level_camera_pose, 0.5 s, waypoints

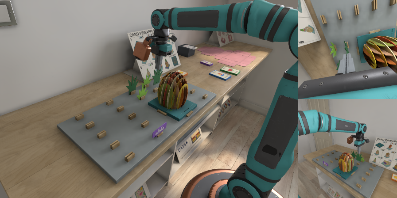R 69 356 873, 0 100 0, 75 0 -66, 1. Camera 520, 3 53 84, 100 -6 0
R517589468500600500575500434001

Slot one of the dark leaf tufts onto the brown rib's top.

R530554447500600500575500434000
